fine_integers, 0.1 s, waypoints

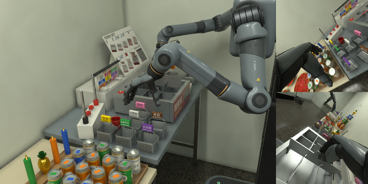R 527 -114 211, -3 8 -100, 0 100 8, 0, tips 16 41 123, 24 54 125, 6 54 124, -13 42 56. L 397 428 288, 0 0 -100, -100 0 0, 96, tips 17 13 122, 29 -106 123, 6 -107 125, -18 -107 121. Base. Camera 3 1278 741, 40 -82 -40, -91 -42 -5
52671,-11421,21109,-24,-31088,-1221,0,1635,4137,12346,2410,5402,12500,560,5431,12391,-1348,4195,5635,39734,42774,28774,22209,-22213,-5,9600,1685,1267,12195,2907,-10610,12344,560,-10701,12457,-1799,-10696,12102,0,0,0

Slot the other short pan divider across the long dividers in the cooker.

52690,-11371,18916,-24,-31087,-1218,0,2274,7181,10787,2260,3556,11646,560,4086,11645,-1348,4295,5635,39688,42799,28823,22211,-22214,0,9600,1683,1260,12197,2905,-10594,12350,560,-10686,12460,-1800,-10704,12098,-49,0,-9
